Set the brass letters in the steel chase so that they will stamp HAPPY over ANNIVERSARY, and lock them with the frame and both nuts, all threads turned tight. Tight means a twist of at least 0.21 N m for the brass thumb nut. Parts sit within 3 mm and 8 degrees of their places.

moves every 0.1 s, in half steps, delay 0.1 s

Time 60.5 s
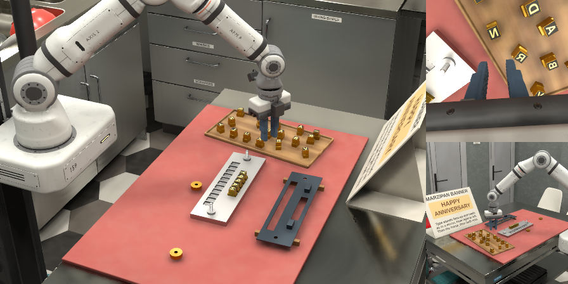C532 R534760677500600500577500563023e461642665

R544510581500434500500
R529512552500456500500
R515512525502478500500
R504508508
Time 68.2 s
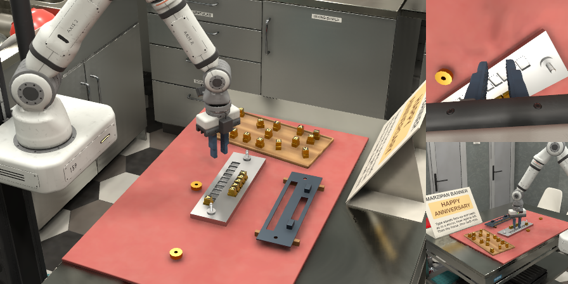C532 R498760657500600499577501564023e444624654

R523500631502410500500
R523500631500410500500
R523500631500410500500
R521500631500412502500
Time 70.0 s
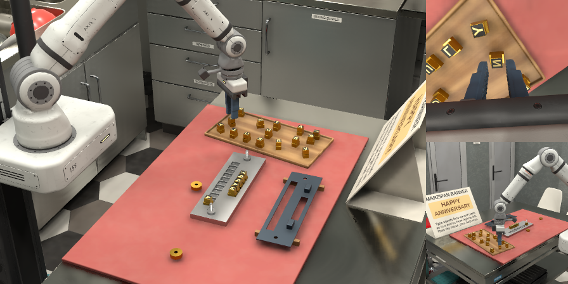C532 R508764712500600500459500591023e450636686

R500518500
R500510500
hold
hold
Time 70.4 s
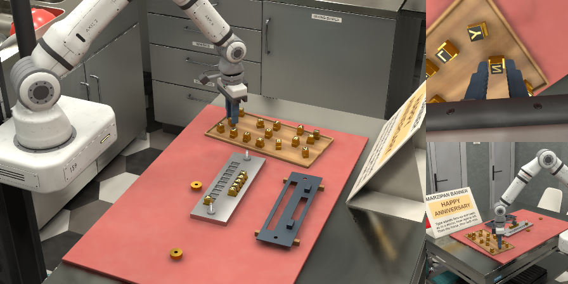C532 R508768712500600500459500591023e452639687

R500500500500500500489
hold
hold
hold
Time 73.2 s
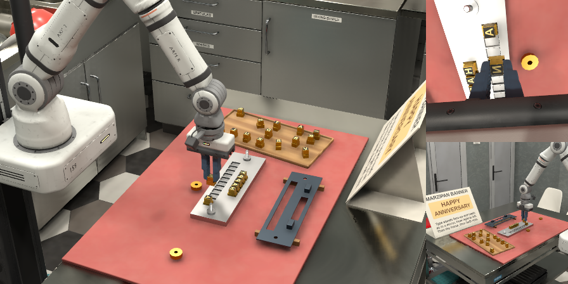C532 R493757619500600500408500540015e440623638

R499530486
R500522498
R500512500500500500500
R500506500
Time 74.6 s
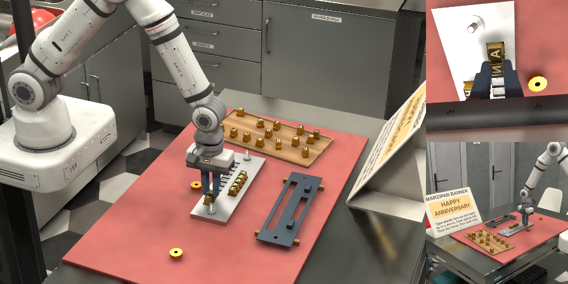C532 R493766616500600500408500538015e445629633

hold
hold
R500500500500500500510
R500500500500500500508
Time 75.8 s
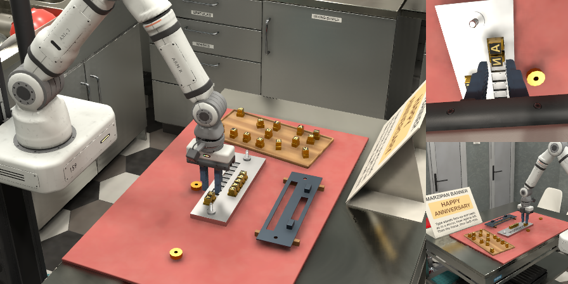C532 R493762617500600500408500538023e443627634

R543488583500510500500
R554496603500512500500
R560500614500514500500
R561500620502514500500
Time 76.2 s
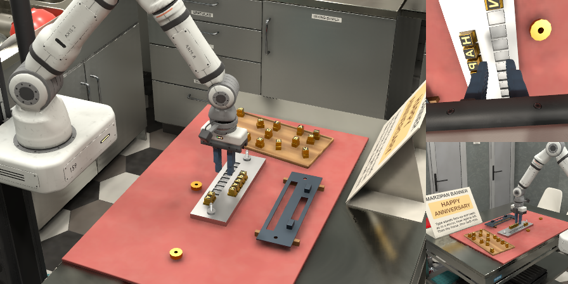C532 R503760635500600499411500545023e446627643

R561500620502514500500
R562498618502514498500
R562500616500514498500
R562500616500512498500
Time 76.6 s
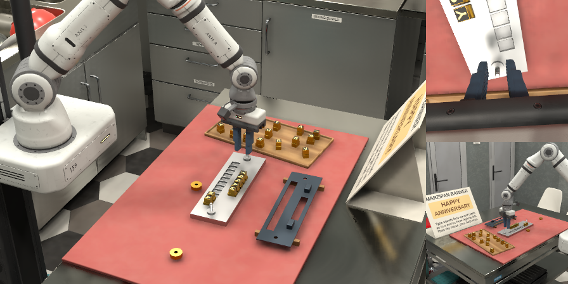C532 R516760660500600500416500554023e452631656

R554504603502512500500
R541508582502510500500
R527512552
R513512525502502498500
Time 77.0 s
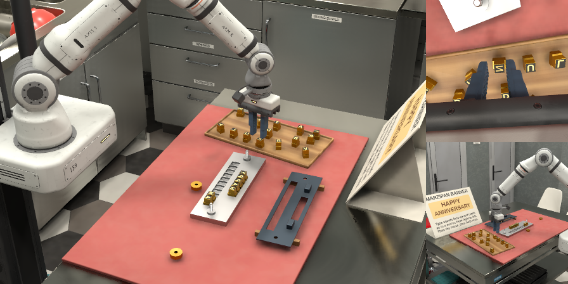C532 R526761680499600499420500561023e458639668

R504508506
R500504500
R500500500500500500500
R500500500
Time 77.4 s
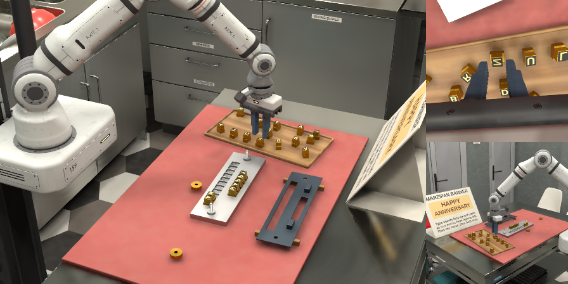C532 R527762682500600500421500561023e459641669

hold
R500504498
R500510500500502500500
R500518500
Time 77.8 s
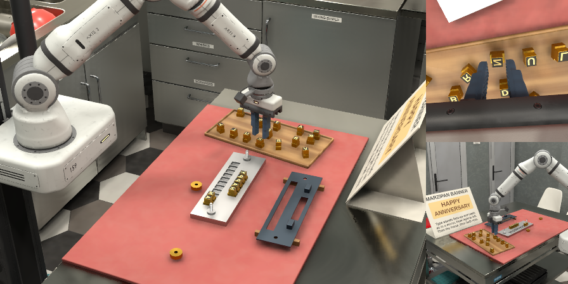C532 R527763682500600500421500561023e459641669

R500524500
R500522500
R500514500
hold
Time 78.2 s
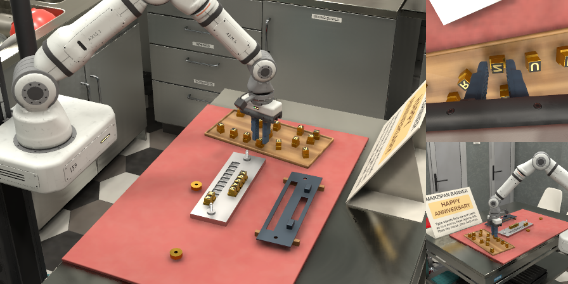C532 R527767682500600500421500562023e461643669

R498502500
R500500500500500500489
R500500500
hold
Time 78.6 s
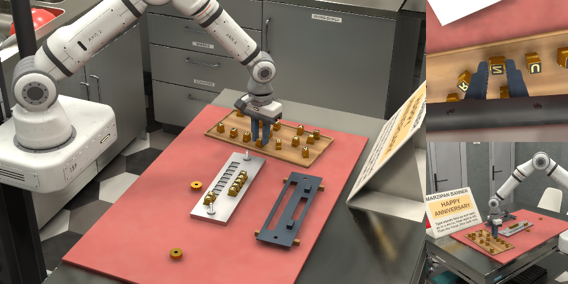C532 R527768682500600500421500562022e462644670

hold
R500500500500500500494
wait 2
R500490500
R500476500
R498460500
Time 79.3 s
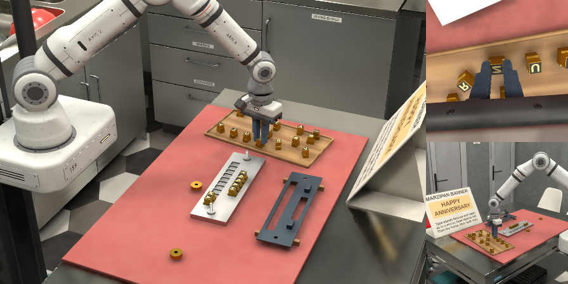C532 R527767682500600500421500562015e461644670

R496452498
R491454483500498500500
R482464465500496500500
R464478432500492500500
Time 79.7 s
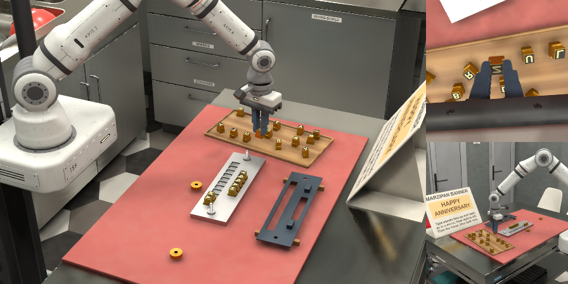C532 R527759681500600500421500561015e457638668

R449492405500488500500
R440498388500486500500
R438500384498484502500
R436498382498484502500
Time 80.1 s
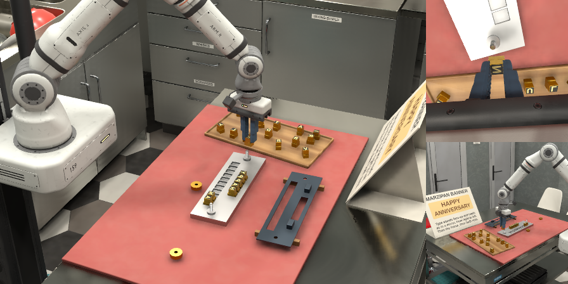C532 R517756663500600501416500555015e451631659

R436500382498484502500
R436498382500486500500
R438500386500486500500
R445504401498488500500
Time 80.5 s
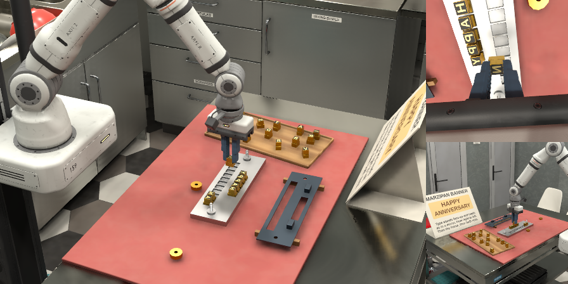C532 R504756638500600500411500545015e445626646

R456512419498490502500
R475520453498494502500
R489528477
R498526494500498500500
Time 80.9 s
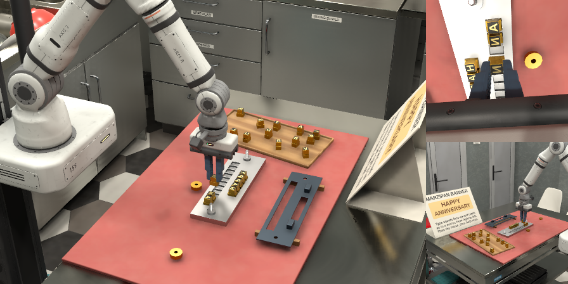C532 R495758621500600500408500539015e442625637

R500522500
hold
R500504500
R500500500
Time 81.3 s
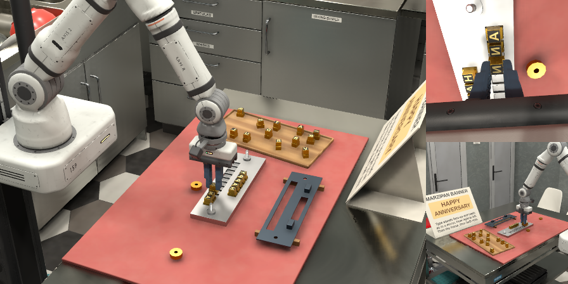C532 R495763621500600500407500538015e444627636

hold
hold
R500502500
R500506500
R500510500
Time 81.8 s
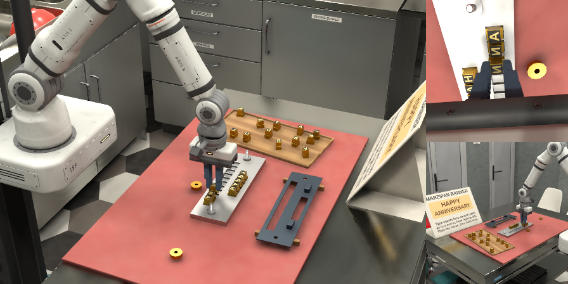C532 R495763621500600500407500538015e444627636

R500512500
R498512500
R500510500
R500506500
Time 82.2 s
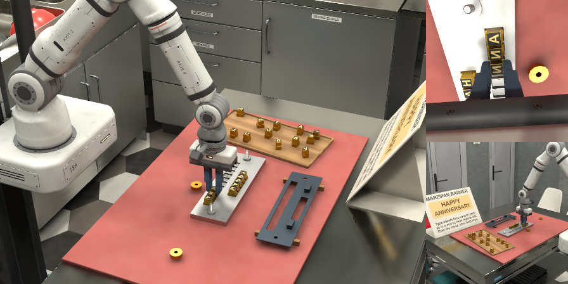C532 R495766621500600500407500538015e446629635

hold
hold
R500500500500500500510
R500500500500500500508
hold
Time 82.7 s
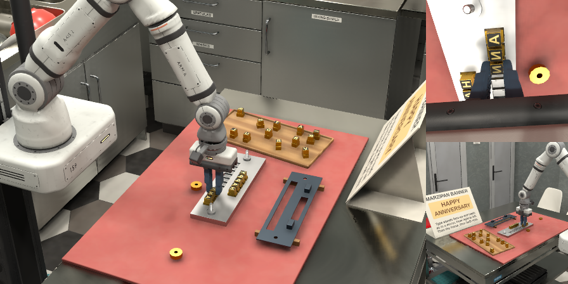C532 R495767620500600500407500538016e446629635

hold
R498496500
R498488500
R502478502
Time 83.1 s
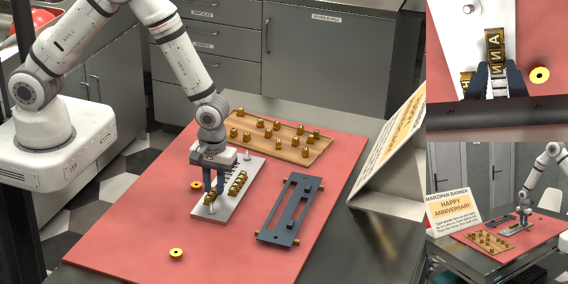C532 R495766620500600500407500538023e446629635

R506470506
R523472521
R544480543
R567488564
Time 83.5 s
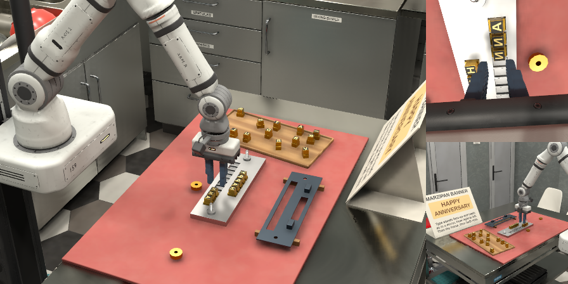C532 R498761623500600500407500538023e444627637

R584494581500498500500
R593498591
R597500594500498500500
R597500594
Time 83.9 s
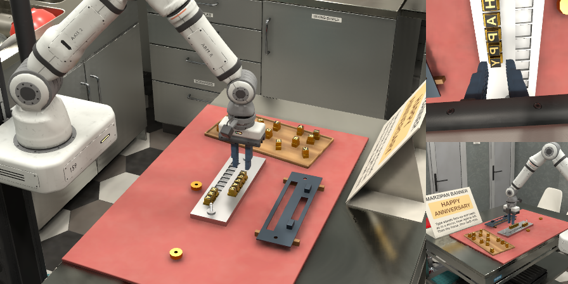C532 R518760643499600500407499537023e454633649

R595500591500498498500
R595500591500498498500
R595500593
R597500594502498498500
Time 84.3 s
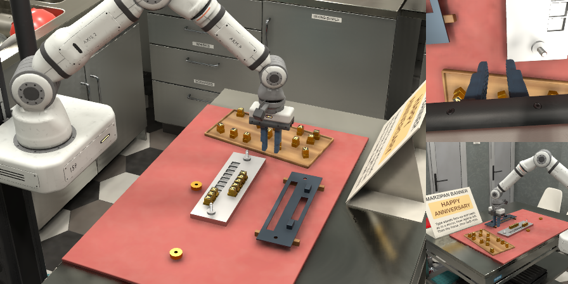C532 R535760660499600499407500536023e461641656

R597500592
R595500591500498498500
R593500591500498500500
R584504581
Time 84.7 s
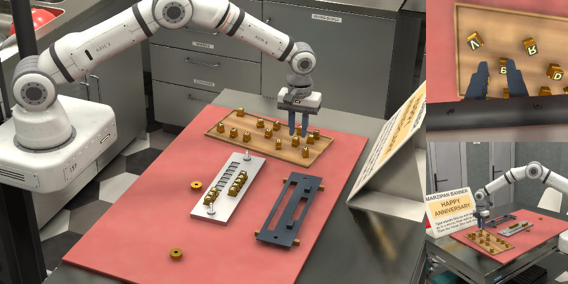C532 R555760679500600500406500534023e471658666

R569510564500498498500
R546512541
R521512519
R508508504
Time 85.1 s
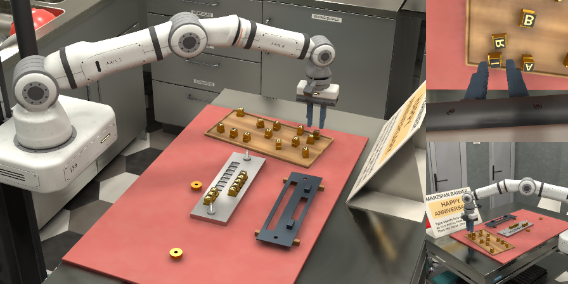C532 R568762691499600499406500533023e479683674

hold
hold
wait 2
R500506500
R500516502
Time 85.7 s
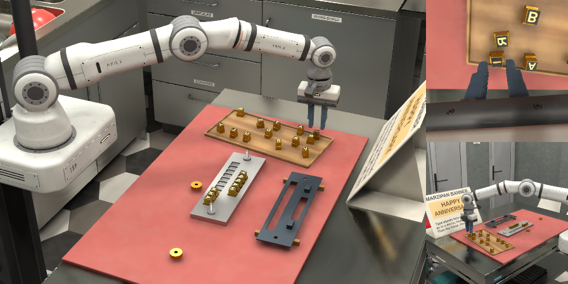C532 R568763691500600500406500533023e479684674

R500524502
R500526500
R500518500
R500510500
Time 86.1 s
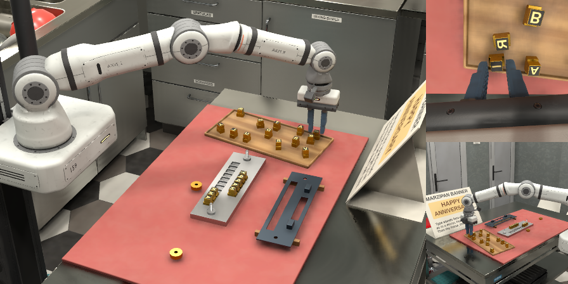C532 R568767692500600500406500533023e479686674

hold
hold
R498498500500500500489
hold
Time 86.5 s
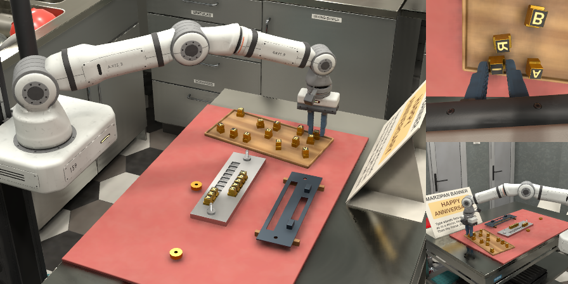C532 R568768692500600500406500533023e480687674

hold
R500500500
R500500500500500500495
R500500500500500500495
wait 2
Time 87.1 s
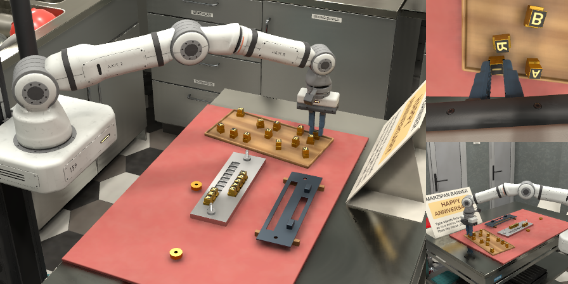C532 R568768692500600500406500533015e479686674

R500490500
R500476500
R500460500
R496452498
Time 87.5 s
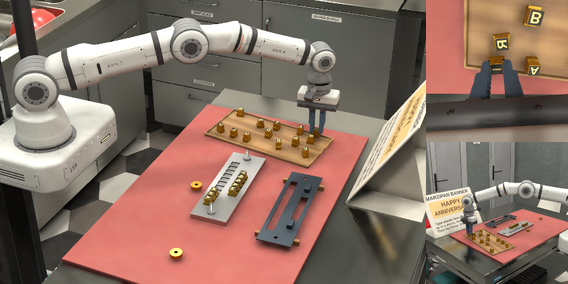C532 R568764692500600500406500533015e479684674

R485452487
R470462470
R445476447500502500500
R424490430
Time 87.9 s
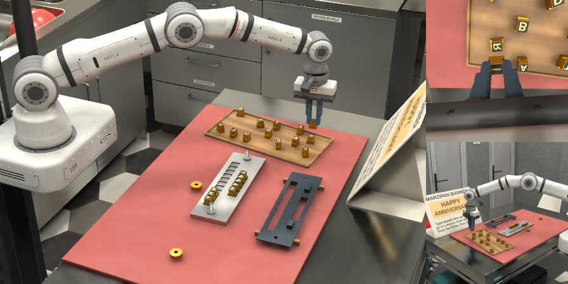C532 R564757688500600500406500533015e477674672

R409496417
R403498410500502502500
R401500408
R401500408500502502500
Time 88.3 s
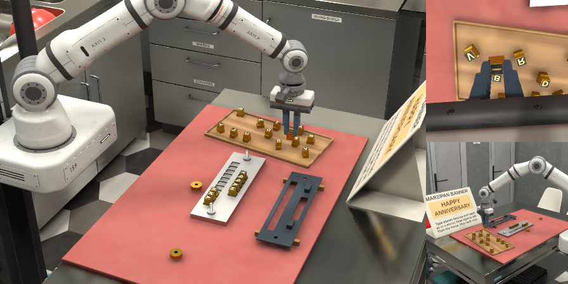C532 R545756670501600500406500535015e467650664

R401500410
R399500410500502502500
R401500408
R401498408500502502500
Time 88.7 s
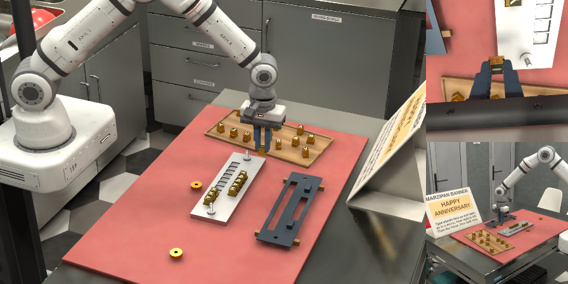C532 R524756651500600500407500536015e456636654

R403498408
R405500411498502502500
R414504421
R431510436500502500500
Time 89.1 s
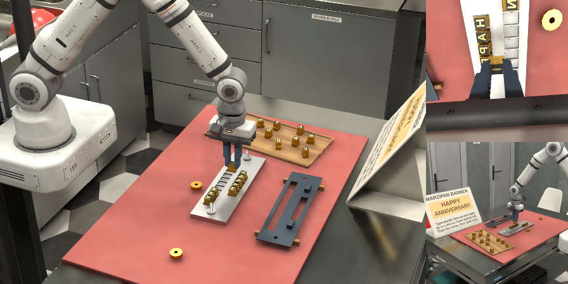C532 R504756632500600500407500537015e446627644

R458520460
R481528481
R494528496
R498522500
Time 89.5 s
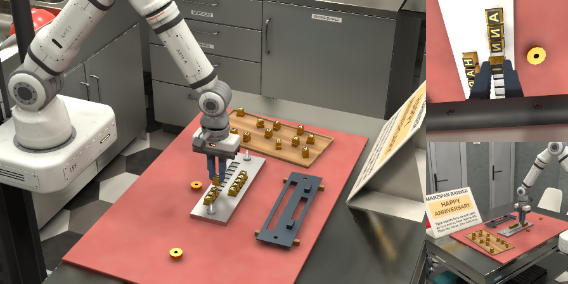C532 R497761625500600500408500538015e443626639

R500512500
hold
hold
R500500500
hold
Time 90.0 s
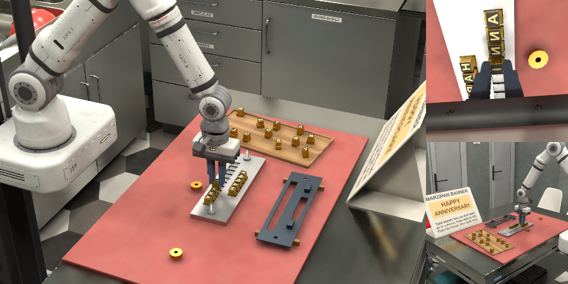C532 R497763625500600500408500538015e445627638

hold
R500502500
R498506500
R498510500
R500512500
R500512500
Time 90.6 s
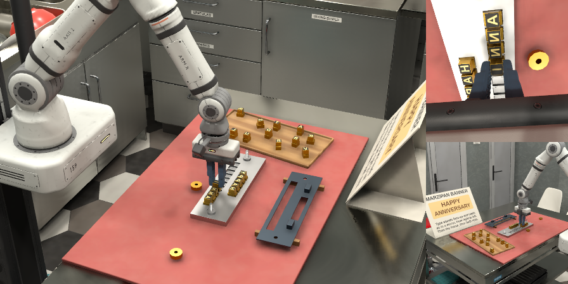C532 R496765625500600500408500538015e446628638

R500510500
R500506500
R500502500
hold
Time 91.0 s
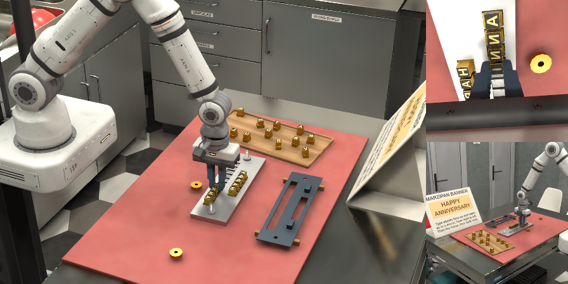C532 R496767625500600500408500538015e447629638

hold
R500502500500500500510
R500502500500500500508
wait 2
R498494500
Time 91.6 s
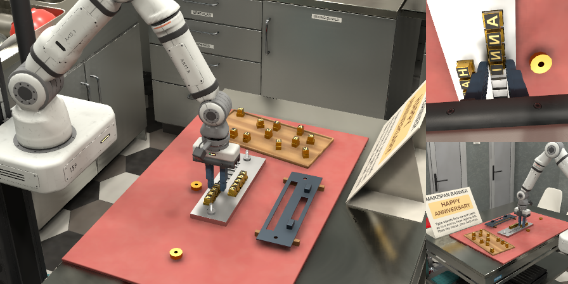C532 R497767625500600500408500538023e448629638

R498486500
R502478502500502500500
R508470504500504500500
R527470518500512500500
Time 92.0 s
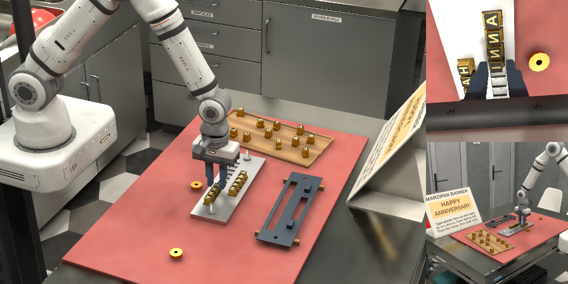C532 R496764625500600500408500539023e446628638

R552478537500526500500
R577488554500540500500
R596496567500548500500
R606498574500552500500
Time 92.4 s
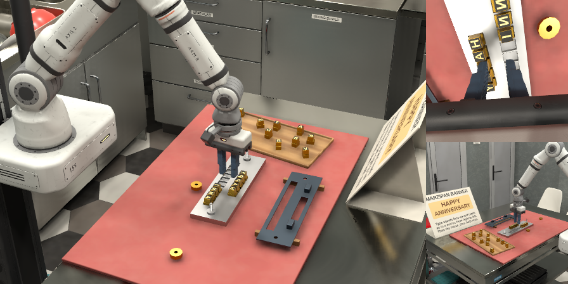C532 R506760632500600500416500554023e448629643

R608500578500554500500
R610500578500556498500
R610500576500556498500
R608500576500556498500
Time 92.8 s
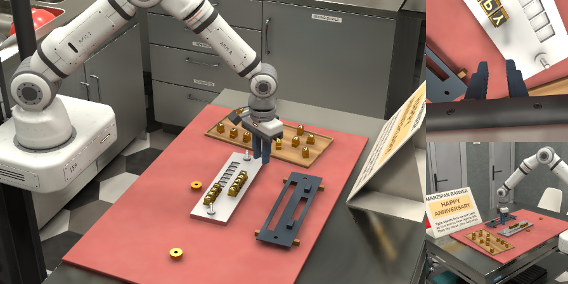C532 R529760648499600499442500582023e459639651

R606500576502554498500
R594504567502548498500
R577510552500540498500
R550512535500526498500
